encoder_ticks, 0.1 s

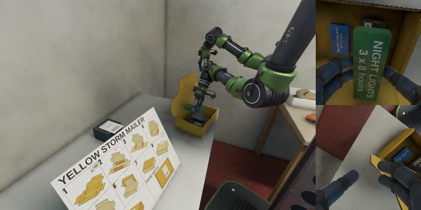R joints -12 13 105 -26 -87 -144, 577 -163 302, 0 0 -100, -87 50 0, 28, tips 0 -23 145, 12 22 147, -12 22 147. L joints -32 3 91 -34 -111 -52, 453 68 142, 18 -4 -98, -18 98 -7, 36, tips 0 27 145, 12 -26 146, -12 -27 147. Torso joints 811. Base. Camera 43 762 582, 64 -60 -48, -68 -73 0
1909,2199,3245,1757,1061,411,28,0,-23,145,12,22,147,-12,22,147,1686,2087,3080,1662,786,1462,36,0,27,145,12,-26,146,-12,-27,147,811,0,0,2048

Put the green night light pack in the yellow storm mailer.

1909,2197,3248,1758,1060,411,28,0,-23,145,12,22,147,-12,22,147,1680,2094,3069,1664,787,1457,22,0,12,140,12,-14,143,-12,-13,144,811,0,0,2048
